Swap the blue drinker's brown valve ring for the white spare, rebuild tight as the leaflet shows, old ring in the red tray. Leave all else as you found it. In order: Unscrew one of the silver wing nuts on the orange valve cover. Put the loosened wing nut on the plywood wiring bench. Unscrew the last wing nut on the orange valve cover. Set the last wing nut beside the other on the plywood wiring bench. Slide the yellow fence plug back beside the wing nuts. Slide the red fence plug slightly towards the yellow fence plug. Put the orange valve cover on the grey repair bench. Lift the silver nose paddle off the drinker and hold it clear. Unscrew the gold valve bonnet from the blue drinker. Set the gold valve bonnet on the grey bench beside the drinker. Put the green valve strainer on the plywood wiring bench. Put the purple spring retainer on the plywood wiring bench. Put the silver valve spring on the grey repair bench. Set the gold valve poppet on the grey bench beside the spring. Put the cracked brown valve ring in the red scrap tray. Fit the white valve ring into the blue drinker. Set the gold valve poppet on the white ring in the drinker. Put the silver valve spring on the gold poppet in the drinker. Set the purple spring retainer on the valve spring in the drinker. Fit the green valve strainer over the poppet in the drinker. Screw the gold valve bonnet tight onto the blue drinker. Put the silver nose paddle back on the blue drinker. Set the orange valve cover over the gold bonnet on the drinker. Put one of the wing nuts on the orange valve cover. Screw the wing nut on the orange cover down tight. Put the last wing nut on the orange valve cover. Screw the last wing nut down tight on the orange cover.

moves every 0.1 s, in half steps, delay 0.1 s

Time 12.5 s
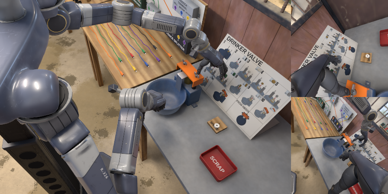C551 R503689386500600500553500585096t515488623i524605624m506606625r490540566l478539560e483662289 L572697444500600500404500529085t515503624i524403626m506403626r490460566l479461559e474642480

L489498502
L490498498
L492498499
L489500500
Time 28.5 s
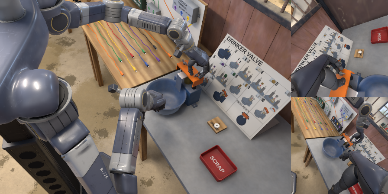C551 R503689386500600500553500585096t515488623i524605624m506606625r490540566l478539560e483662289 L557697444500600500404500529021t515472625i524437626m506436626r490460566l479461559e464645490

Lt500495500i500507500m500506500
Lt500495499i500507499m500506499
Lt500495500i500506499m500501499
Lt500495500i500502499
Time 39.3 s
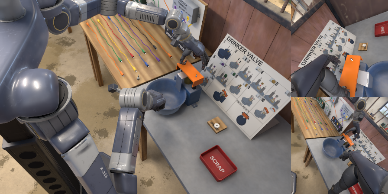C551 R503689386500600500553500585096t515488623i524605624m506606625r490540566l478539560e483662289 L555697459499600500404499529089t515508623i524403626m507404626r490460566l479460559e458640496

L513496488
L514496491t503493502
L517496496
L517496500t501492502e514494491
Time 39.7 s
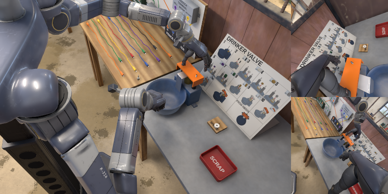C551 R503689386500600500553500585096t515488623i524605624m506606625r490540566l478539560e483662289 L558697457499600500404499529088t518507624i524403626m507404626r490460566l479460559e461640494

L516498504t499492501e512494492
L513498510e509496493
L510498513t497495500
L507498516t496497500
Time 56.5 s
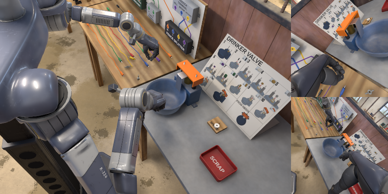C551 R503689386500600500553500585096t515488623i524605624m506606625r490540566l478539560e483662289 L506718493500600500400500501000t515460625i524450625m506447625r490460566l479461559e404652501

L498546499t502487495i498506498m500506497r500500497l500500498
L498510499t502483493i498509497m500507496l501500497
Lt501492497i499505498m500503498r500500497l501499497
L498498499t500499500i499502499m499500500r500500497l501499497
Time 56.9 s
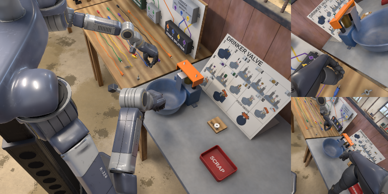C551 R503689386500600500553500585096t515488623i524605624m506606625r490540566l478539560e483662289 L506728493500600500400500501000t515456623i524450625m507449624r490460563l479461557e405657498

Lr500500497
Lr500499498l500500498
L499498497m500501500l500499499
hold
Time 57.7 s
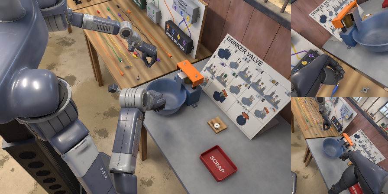C551 R503689386500600500553500585096t515488623i524605624m506606625r490540566l478539560e483662289 L503728495501600491400501498000t515458624i524450625m506448625r490459560l479459554e403656498

L436510533457486494500
L436508531457484494500
L437510529457484494500
L436510531457486494500
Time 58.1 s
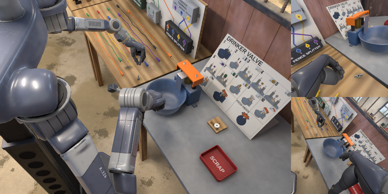C551 R502689386500600500553500585096t515488623i524605624m506606625r490540566l478539560e483662289 L489730501508592461401503486000t515458624i524450625m506448625r490459560l479460555e392661491

L436512531457486496500
L439512530457486496500
L445510526461486496500
L464506514477492498500
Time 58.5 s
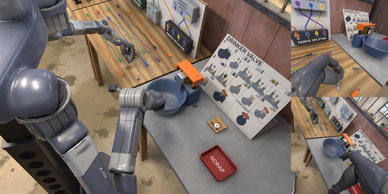C551 R503689386500600500553500585096t515488623i524605624m506606625r490540566l478539560e483662289 L476732507518574435403501474000t515458624i524450625m506448625r490459560l479460555e390667485

hold
L499498497
hold
Li500502499
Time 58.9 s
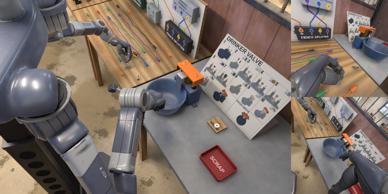C551 R503689386500600500553500585096t515488623i524605624m506606625r490540566l478539560e483662289 L473733508520569431404500472000t515458624i524450625m506448625r490459560l479460555e391667485

Lt501503501i501494502m500502499
Lt500519503i500475504m499511484r500500501
Lt498540502i495458502m500513465r500500502l500500501
Lt500541501i494456498m500506456l500500502
Lt501533497m501497467r500500502
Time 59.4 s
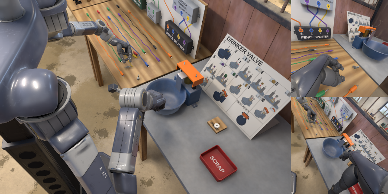C551 R503689386500600500553500585096t515488623i524605624m506606625r490540566l478539560e483662289 L473733508520570431404500472016t515475627i524427629m505460608r490459561l479460555e391667485

Lt501522496i494483495r500500502l500500502
Li496493497m501498495r500500502l500500502
Lr500500502
Lm500500499r500500502
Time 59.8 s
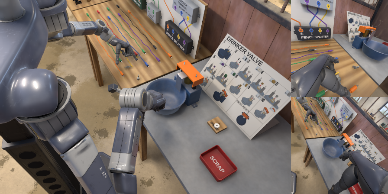C551 R503689386500600500553500585096t515488623i524605624m506606625r490540566l478539560e483662289 L473733508520570431404500472068t515510624i516397625m506457575r490459564l478460558e391667485

Ll501500501
hold
Lt500488501i499507500l501501501
Lt500483501i499511500
Lt500485501i500510500
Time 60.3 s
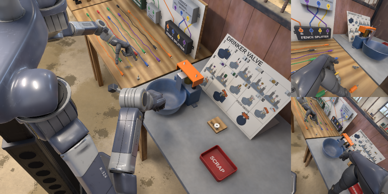C551 R503689386500600500553500585096t515488623i524605624m506606625r490540566l478539560e483662289 L473733508520570431404500472062t515506624i515402626m506457574r490459566l479461560e391667485

Lt500487500i500510499
Lt500488500i500512500
Lt500494500i500505500
Li500502500
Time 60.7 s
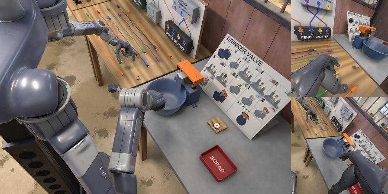C551 R503689386500600500553500585096t515488623i524605624m506606625r490540566l478539560e483662289 L473733508520570431404500472037t515489624i515417625m506457574r490459566l479461560e391667485

Lt500499500i500503500
Lt500492500i501510500m500500498r500500499l500500498
Lt500501500i500501500m500499500r500500501l499500500
Lt501493500i501507500m500500499r500500499l500500499
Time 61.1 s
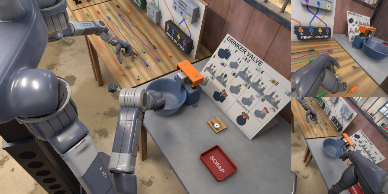C551 R503689386500600500553500585096t515488623i524605624m506606625r490540566l478539560e483662289 L473733508520570431404500472030t515485624i515423625m506457573r490459565l479461559e391667485

Lt500501500i500497500m500500501r500500501l500500501
hold
hold
hold
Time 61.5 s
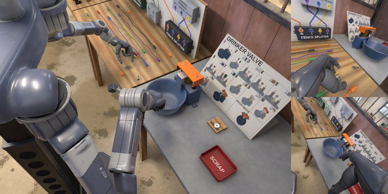C551 R503689386500600500553500585096t515488623i524605624m506606625r490540566l478539560e483662289 L473733508520570431404500472030t515485624i515421625m506457574r490460566l479461560e391667485

Lt500501500
L498502499
L499512497
L499520497e512504502
L499524497e514504503
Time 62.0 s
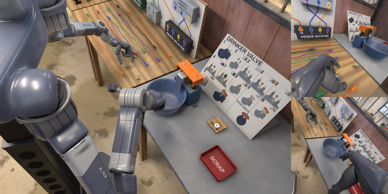C551 R503689386500600500553500585096t515488623i524605624m506606625r490540566l478539560e483662289 L473735508520570431404500472032t515486624i515421625m506457574r490459566l479461560e392668485

L498524499e514506501
L499522497e515506499
L499520497e515506499
L498518499e514506501
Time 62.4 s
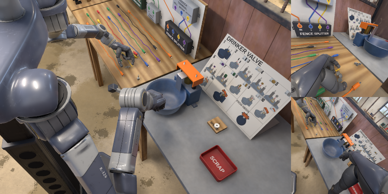C551 R503689386500600500553500585096t515488623i524605624m506606625r490540566l478539560e483662289 L473740508520570431404500472032t515486624i515421625m506457574r490459566l479461560e395669485

L498516499e513504501
L499512497e511504500
L499508497e508502501
hold
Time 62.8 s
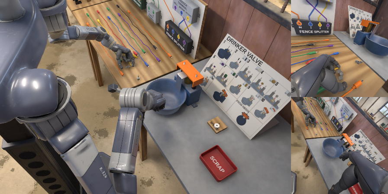C551 R503689386500600500553500585096t515488623i524605624m506606625r490540566l478539560e483662289 L473743508520570431404500472032t515486624i515421625m506457574r490459566l479461560e398670485

hold
hold
L499502497500500500500t499495500i499505500
L499500497
hold
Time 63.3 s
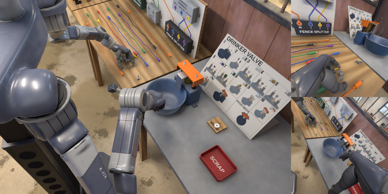C551 R503689386500600500553500585096t515488623i524605624m506606625r490540566l478539560e483662289 L473743508520569431404500472030t516485624i515422625m506457574r490459566l479461560e398670486

Lt499496500i500505500
Lt499496500i500505500
Lt499496500i500505500
Lt499495500i500505500
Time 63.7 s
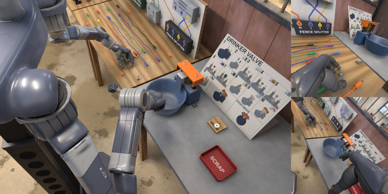C551 R503689386500600500553500585096t515488623i524605624m506606625r490540566l478539560e483662289 L473743508520569431404500472023t516480625i515427626m506457574r490459566l479461560e398670486

L497498497t499495500i500506500
L497490497t499495500
L498480499t500497499i500503499
L498468499t501493498i501508498m500500498r500500498l500500498
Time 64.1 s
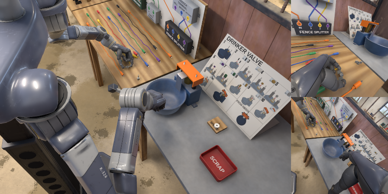C551 R503689386500600500553500585096t515488623i524605624m506606625r490540566l478539560e483662289 L473742508520569431404500472019t515477625i515429626m506457574r490459566l479461560e397670485

L499460497i501507498m500500497r500500497l501500497
L504458495t501493499m500500497
L509460493505502498500i500507499m500500497r500500497l501499497
L513470490520510493500m500500497r500500497e481490499
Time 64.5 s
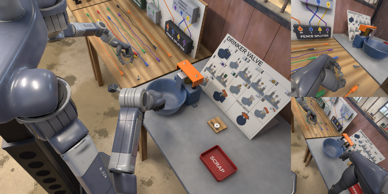C551 R503689386500600500553500585096t515488623i524605624m506606625r490540566l478539560e483662289 L474734507520570431404500472019t515477624i516430625m506457571r490460563l479461557e393668485

L516480487533518487500m500500497l500500498e482494497
L522488483540522486500m500500497r499500497l500500498e486500492
L524492482543522484500e490506487
L527494480543522484500m500499498r500499498l500499499e492508486
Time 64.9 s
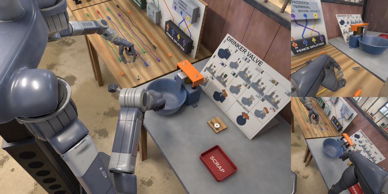C551 R503689386500600500553500585096t515488623i524605624m506606625r490540566l478539560e483662289 L478731505518584449402514487019t515477625i515430626m506456567r490460560l479461554e389667484

L525496480543522484500e492508486
L526496478543522484500e491498496
L525496480543522484500e489482511
L525496480543522484500e491476518
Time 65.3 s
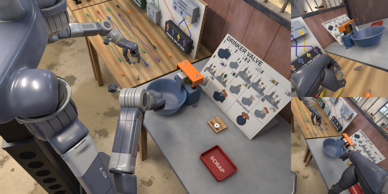C551 R503689386500600500553500585096t515488623i524605624m506606625r490540566l478539560e483662289 L484731502522594475404525510019t516477625i515430626m506456566r490459559l479460553e387668482

L523498479543522484500t500492498i501508498m500500499r499499499l500499499e494482515
L523498479541522484500t500493499i501507499e496490509
L524498482541522484500t500492498e500494506
L525498480543522484500t500493499e502498501
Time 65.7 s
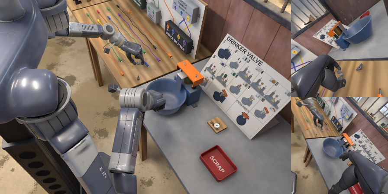C551 R503689386500600500553500585096t515488623i524605624m506606625r490540566l478539560e483662289 L491730499531595501411529535019t515477624i515430626m506456565r490458558l478459553e385664485

L523498479543522484500e503504497
L523500479542522486500e504508495
L522502481542522486500i501507498e504510495
L524500482543522484500e505512493
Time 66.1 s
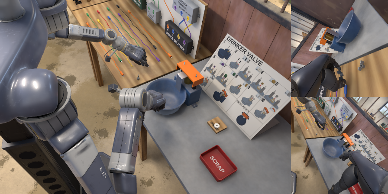C551 R503689386500600500553500585096t515488623i524605624m506606625r490540566l478539560e483662289 L497730496543587525422522558019t515477624i515430626m506456565r490458558l478459553e385664485

L524502483543522484500t500492498i501508498e506514490
L522504483543522484500i501506499e507516488
L517508483540522486500e507516488
L516512487533518487500t501493499e510520485
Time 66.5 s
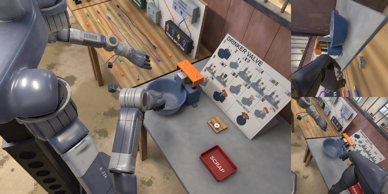C551 R503689386500600500553500585096t515488623i524605624m506606625r490540566l478539560e483662289 L503731493558570542435509575019t515477624i515430625m506456565r490458558l478459553e387667483

L513520490524512492500e512522481
L507534494512506496500e513526477
L503542497e515528473
L501536498e513524477
